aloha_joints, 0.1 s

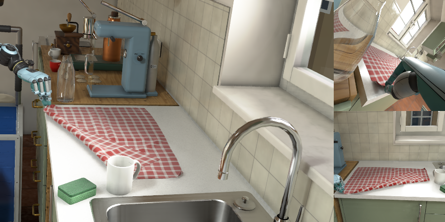R joints -94 -62 53 118 -68 45 89, 367 384 34, 29 29 -91, 64 65 41, 0, tips 16 49 148, 20 62 150, 8 54 74, -12 51 67, -26 50 61. Camera 2248 284 711, -89 30 -34, 28 95 11
[-1.635, -1.074, 0.917, 2.057, -1.190, 0.780, 1.554, 0.00, 0.016, 0.049, 0.148, 0.020, 0.062, 0.150, 0.008, 0.054, 0.074, -0.012, 0.051, 0.067, -0.026, 0.050, 0.061]

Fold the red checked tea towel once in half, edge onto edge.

[-1.764, -1.128, 0.930, 2.068, -1.251, 0.931, 1.642, 0.00, 0.019, 0.060, 0.145, 0.022, 0.049, 0.146, 0.008, 0.054, 0.074, -0.012, 0.051, 0.066, -0.025, 0.049, 0.061]
